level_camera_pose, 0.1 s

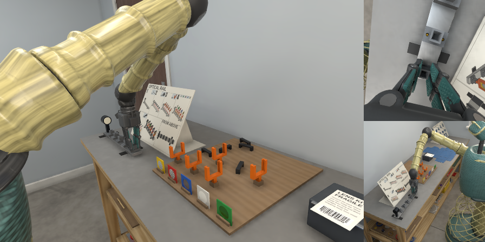R -248 376 927, -1 100 -1, 81 1 59, 21. Base. Camera 1284, -2 30 95, 100 8 0
R438594482499600499581501559021 B500500500

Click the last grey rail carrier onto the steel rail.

R438594482499600499581501559035
